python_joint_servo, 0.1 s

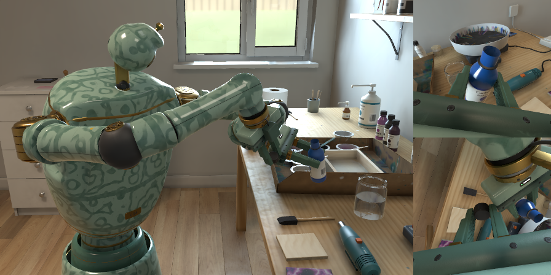R joints 116 -3 -74 72 -111 91 -124, 549 167 210, 5 50 -86, 11 86 51, 25. L joints 97 56 -80 134 52 -123 -69, 612 281 189, 90 35 -25, 26 -91 -33, 40. Torso joints 145. Camera 1085 -611 566, -67 68 -31, 71 70 -1
right.servo_j([2.024, -0.049, -1.295, 1.253, -1.932, 1.597, -2.170])
right.gripper.move(0.025)
left.servo_j([1.685, 0.969, -1.398, 2.337, 0.900, -2.155, -1.204])
left.gripper.move(0.040)
torso.move(0.145)

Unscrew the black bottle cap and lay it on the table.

right.servo_j([2.023, -0.046, -1.285, 1.255, -1.931, 1.588, -2.166])
right.gripper.move(0.019)
left.servo_j([1.676, 0.953, -1.412, 2.336, 0.886, -2.189, -1.197])
left.gripper.move(0.033)
